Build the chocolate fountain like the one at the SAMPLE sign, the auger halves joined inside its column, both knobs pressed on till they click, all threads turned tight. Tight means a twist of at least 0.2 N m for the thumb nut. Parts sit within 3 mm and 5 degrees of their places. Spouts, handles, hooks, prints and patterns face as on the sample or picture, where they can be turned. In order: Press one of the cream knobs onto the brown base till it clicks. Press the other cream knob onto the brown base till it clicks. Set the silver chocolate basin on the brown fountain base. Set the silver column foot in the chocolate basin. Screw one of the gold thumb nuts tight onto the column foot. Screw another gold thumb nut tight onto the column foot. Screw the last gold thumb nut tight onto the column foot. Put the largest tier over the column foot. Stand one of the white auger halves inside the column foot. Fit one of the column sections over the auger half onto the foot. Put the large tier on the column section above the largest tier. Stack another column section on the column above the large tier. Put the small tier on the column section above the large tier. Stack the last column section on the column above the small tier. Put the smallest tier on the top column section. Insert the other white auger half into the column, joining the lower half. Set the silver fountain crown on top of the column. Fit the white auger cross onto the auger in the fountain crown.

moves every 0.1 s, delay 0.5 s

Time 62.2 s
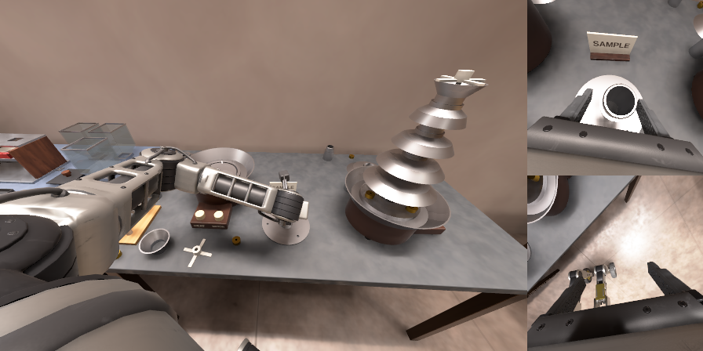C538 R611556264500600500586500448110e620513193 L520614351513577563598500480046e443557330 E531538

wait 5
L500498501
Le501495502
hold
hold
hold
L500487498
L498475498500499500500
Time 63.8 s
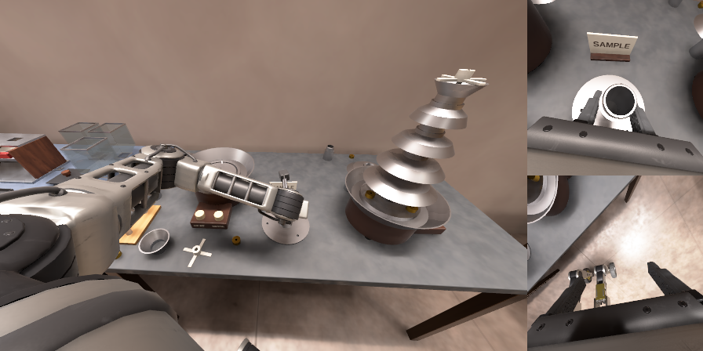C538 R611556264500600500586500448110e620513193 L520612351513577562598500479046e443555330 E531538

L473455500501496499500e478477498
L471456503501495499500e476478496
L468459509501495500500e472480493
L466463515501495500500e469482490
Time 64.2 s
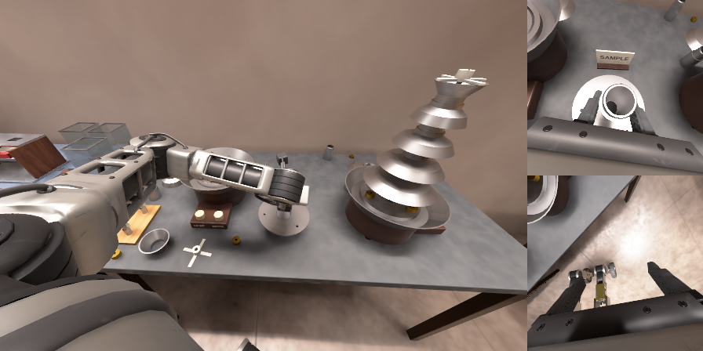C538 R611556264500600500586500449110e620513193 L515594349510577563599500483046e439548332 E531538

L465468522500495500500e467486487
Re500499500 L465473527500494500500e470489486
L465479532501494500500
L465485535501494500500
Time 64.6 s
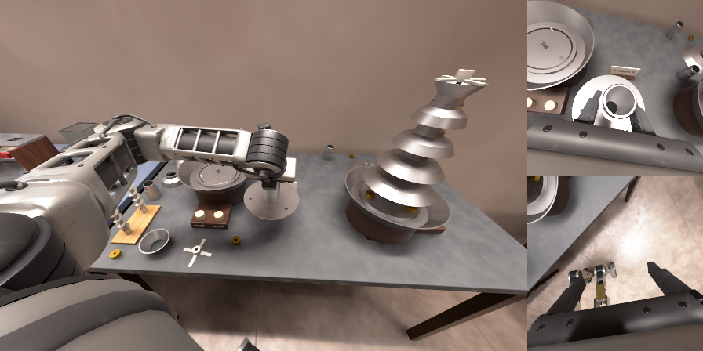C538 R611556264500600500586500449110e620513193 L500574351506577564600500490046e428539330 E531538

L466489538501494500500
L467494538501494500500
L466498537500494500500
L464502536500493500500
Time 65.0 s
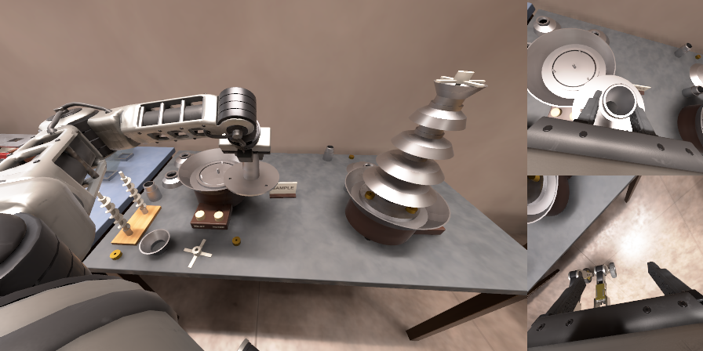C538 R611557264500600500586500448110e620513193 L485564364501577564600500499046e415534324 E531538

L463510530501492500500
L464517521501492500500
L474521510500494500500
L486521502500496500500
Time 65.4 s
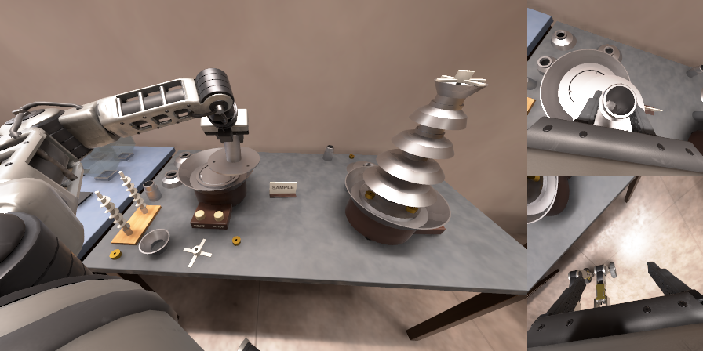C538 R611556264500600500586500448110e620513193 L471562379496577564600500507046e408534319 E531538

L495513498
L499503498
hold
L501498499
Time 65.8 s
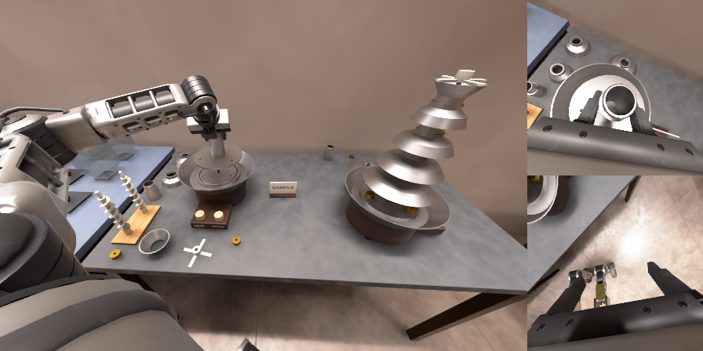C538 R611556264500600500586500449110e620513193 L457569389489577563598500518046e403535315 E531538

hold
hold
L501506501501499501500
L501514502
L500519501
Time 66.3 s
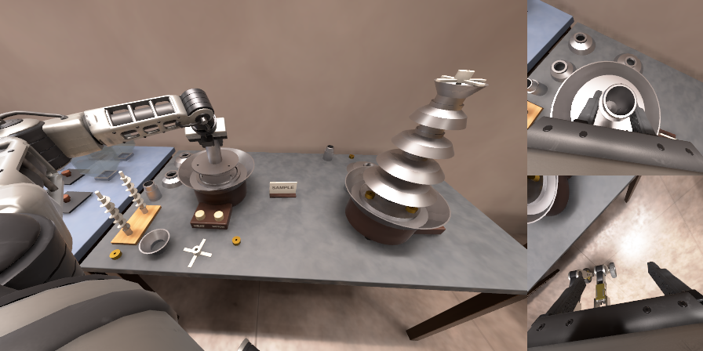C538 R611556264500600500586500448110e620513193 L455573389488577563598500519046e402536314 E531538

L500517499
L500512498
L501507499
L500503499
hold
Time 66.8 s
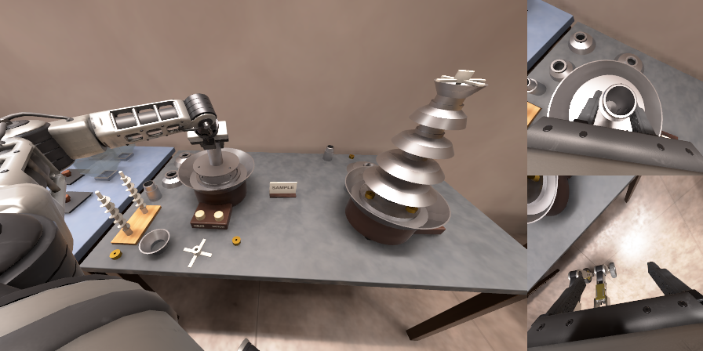C538 R611557264500600500586500449110e620513193 L455579390487576563598500520046e403537314 E531538

hold
hold
L501500500
L501503500500500500500
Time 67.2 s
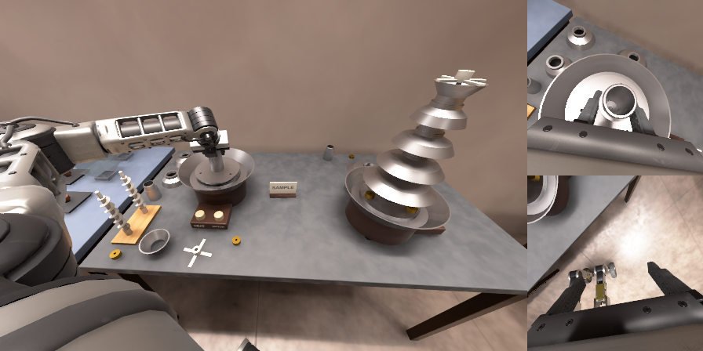C538 R611556264500600500586500449110e620513193 L455583390487576563598500520046e403538314 E531538

L500505499
L500504499
L500501499500500500500
hold
hold
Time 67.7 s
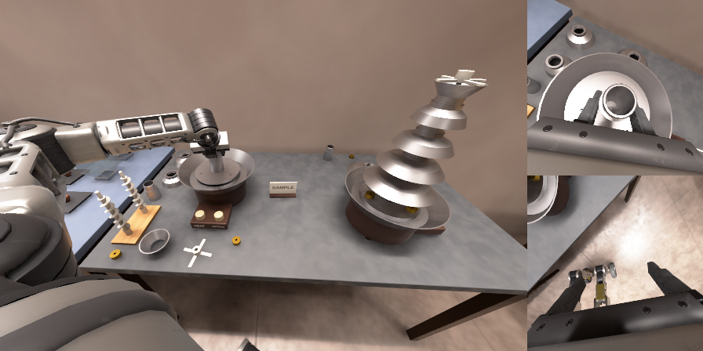C538 R611556264500600500586500448110e620513193 L455584390487576563598500520046e403538314 E531538

L500501500500500500522
hold
hold
hold
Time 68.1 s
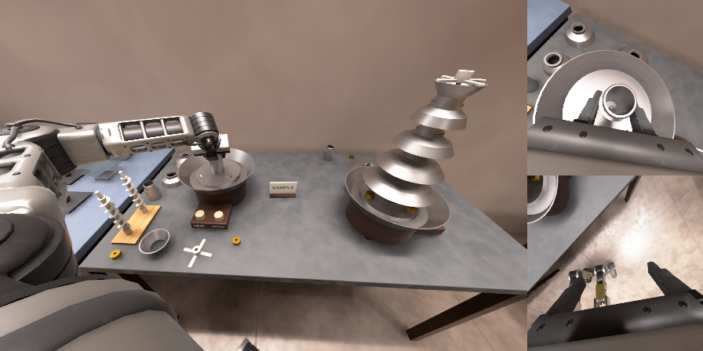C538 R611557264500600500586500448110e620513193 L455586390487577563598500520046e403539315 E531538

hold
hold
hold
hold
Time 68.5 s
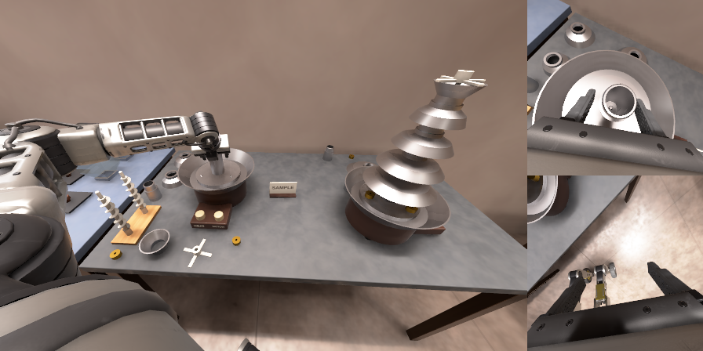C538 R611557264500600500586500448110e620513193 L455586390487577563598500520068e403539315 E531538

L499501500
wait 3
L500488500
L501476499499500500500
L501469498498498500500
L502468497496495499487e505492506
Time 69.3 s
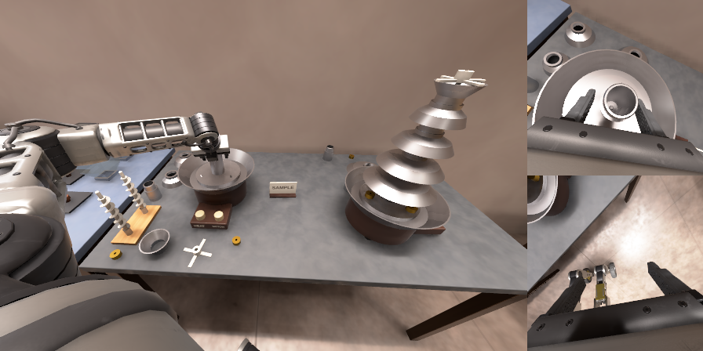C538 R611557264500600500586500448110e620513193 L455586390487577563598500520068e403539315 E531538

L504474491493491498500e510491510
L507483484491488497500
L510495477490486497500
L511505471490486496500
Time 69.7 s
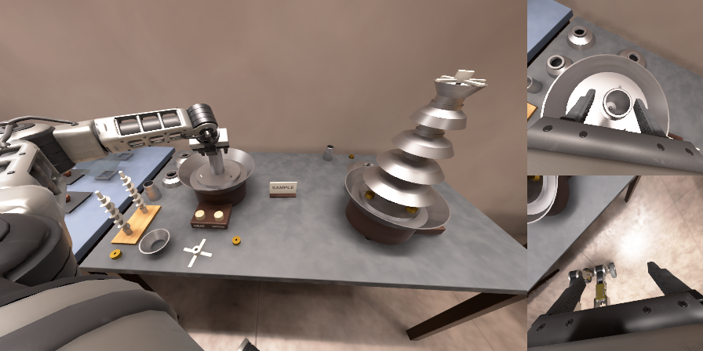C538 R611557264500600500586500448110e620513193 L455576389486578561597500522068e403537315 E531538

L513512466490486495500
L514517462490486495500
L514521459491486495500
L514524457491486494500
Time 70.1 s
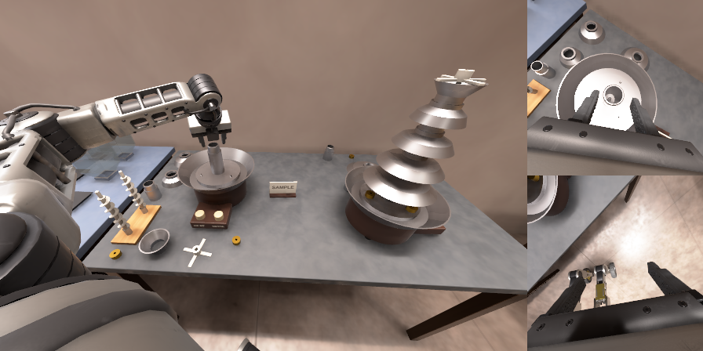C538 R611556264500600500586500448110e620513193 L458570383480585548593500538055e408534319 E531538

L514526457491486493500
L514528458492486493500
L514531459492487493500
L514534461493487493500
